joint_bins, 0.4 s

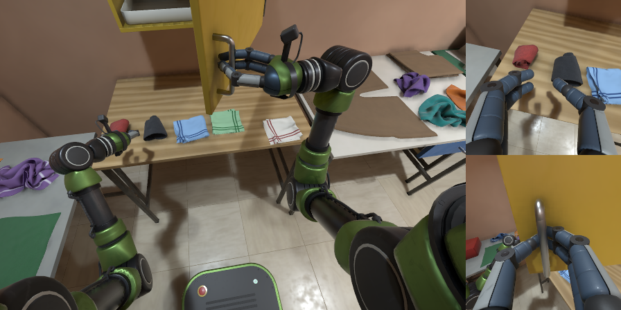R joints 10 33 132 110 -95 76, 489 -54 1230, 49 87 0, 87 -49 0, 0, tips 0 -4 144, 12 4 146, -12 4 146. L joints 19 10 122 48 -85 76, 637 304 911, 81 13 -58, 16 -99 0, 30, tips 0 24 145, 12 -23 146, -12 -23 147. Torso joints 459. Base. Head -9 54. Camera 105 -11 1455, 57 -9 -82, -15 -99 0

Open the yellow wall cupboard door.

158 128 128 159 121 132 0 128 129 128 128 128 128 128 128 128 128 128 128 128 128 128 61 128 128 128 128 128 128 128 128 128 128 128 128 128 128 128
